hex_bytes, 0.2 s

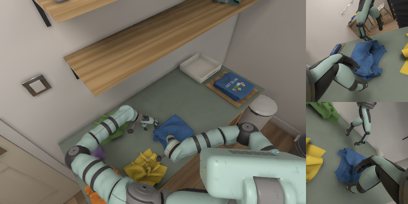R 36 857 382, 9 100 3, -13 -2 99, 41, tips 13 12 104, 18 66 105, 3 66 105. L -71 856 493, 5 100 1, -98 5 -20, 40, tips 13 -13 104, 18 -66 105, 4 -66 105. Base. Camera 1720, -5 78 62, 100 7 0

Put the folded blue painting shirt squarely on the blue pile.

7FA7E57E88338DC8997E48008008008008008008008008007F87F87EB7867FB83780F800800800800800800800800800800800800
